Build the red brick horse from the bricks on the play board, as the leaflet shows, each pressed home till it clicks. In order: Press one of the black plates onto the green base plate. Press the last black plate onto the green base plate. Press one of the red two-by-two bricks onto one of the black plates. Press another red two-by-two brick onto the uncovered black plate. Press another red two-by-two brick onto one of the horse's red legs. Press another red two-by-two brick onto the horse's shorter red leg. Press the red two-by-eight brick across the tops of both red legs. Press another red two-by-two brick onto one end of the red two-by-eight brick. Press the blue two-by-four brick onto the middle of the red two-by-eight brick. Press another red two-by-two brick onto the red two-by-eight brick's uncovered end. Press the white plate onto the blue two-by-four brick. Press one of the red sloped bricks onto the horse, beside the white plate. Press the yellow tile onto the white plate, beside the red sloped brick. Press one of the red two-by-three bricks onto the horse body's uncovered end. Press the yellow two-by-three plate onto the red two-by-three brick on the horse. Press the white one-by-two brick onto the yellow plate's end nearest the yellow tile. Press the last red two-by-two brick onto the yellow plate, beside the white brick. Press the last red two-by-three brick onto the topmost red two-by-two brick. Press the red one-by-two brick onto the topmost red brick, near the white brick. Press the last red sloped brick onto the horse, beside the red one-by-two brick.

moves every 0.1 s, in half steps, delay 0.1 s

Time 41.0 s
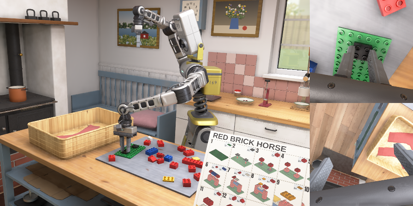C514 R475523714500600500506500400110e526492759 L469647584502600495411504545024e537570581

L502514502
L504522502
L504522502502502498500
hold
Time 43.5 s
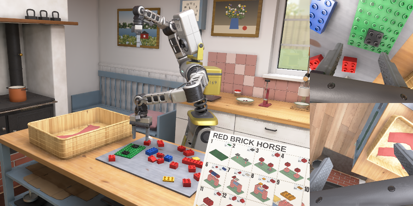C514 R474523714500600500506500400110e525492759 L490639612500600499406500535064e550566576

L531504543e500496500
L518512524
L508512512
L502504504
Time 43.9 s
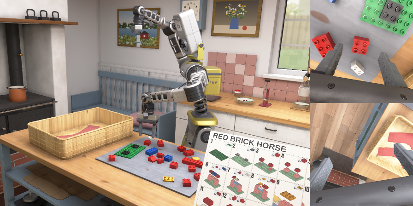C514 R474523714500600500506500400110e526492759 L496640620499600500406499533064e550566576

hold
hold
L500522498500498498500
L500544498
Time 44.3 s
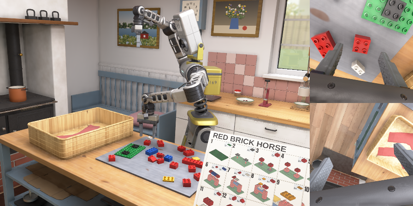C514 R475523714500600500506500400110e526492759 L496642620500600500405500532064e549567576

L500548498500498500500
L500538500
L500520500
hold
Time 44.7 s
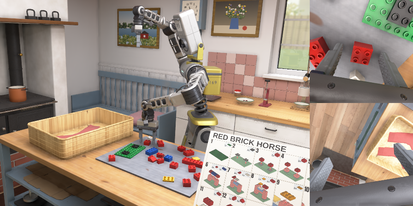C514 R475523714500600500506500400110e526492759 L496650620500600500405500532064e547569577

hold
L500500500500500500460
L500500500500500500460
L500500500500500500460
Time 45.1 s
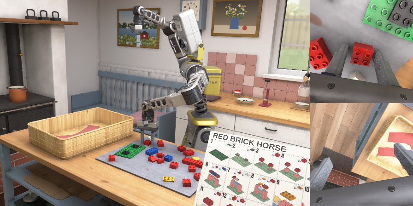C514 R475523714500600500506500400110e526492759 L496650620500600500405500532031e547569577

L500500500500500500490
L500496500500500500490
L500478500500500500490
L494458496
L469460471500508500500
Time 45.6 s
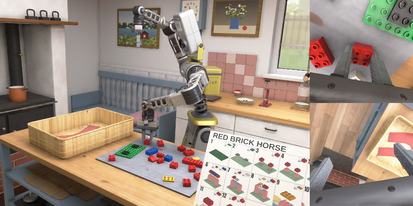C514 R474523714500600500506500400110e526492759 L496647620500600500405500532030e549568577

L445472447500514500500
L435486441500518500500
L441496447498516500500
L459506461498510500500
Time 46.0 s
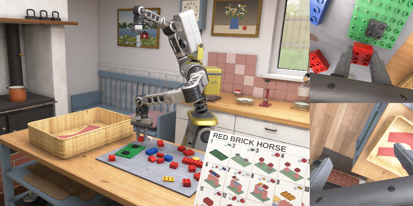C514 R474523714500600500506500400110e526492759 L483642609500600500409500542030e545567577

L476514478
L490514490500502502500
hold
hold
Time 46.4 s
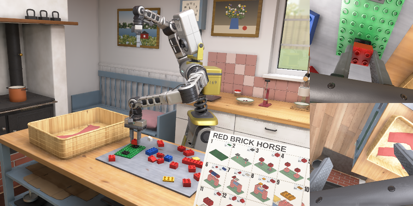C514 R474523714500600500506500400110e526492759 L480644606500600500410500544030e544568578

hold
L500504504486500496500
L498510506476500492500e460504515
L496508506480500494500
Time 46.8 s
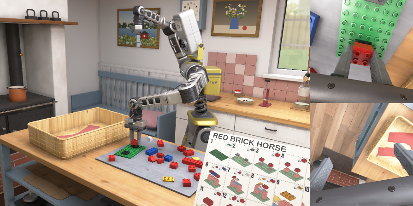C514 R475523714500600500506500400110e526492759 L480645606502600494410504544030e540569580

L498504500
L502504496
L504502496
L502502496
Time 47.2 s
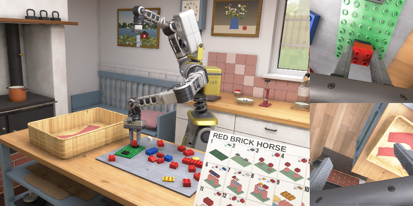C514 R475523714500600500506500400110e526492759 L480646606504599488411509544030e538569580

L502502496502500500500
L500502496508500502500
L500502496514500504500
L500502498516500506500
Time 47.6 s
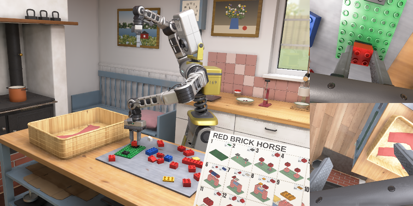C514 R474523714500600500506500400110e526492759 L480646605502600493410505544030e541569579

L500504500514500504500
L502514500
L504522500502500498500
L504522500
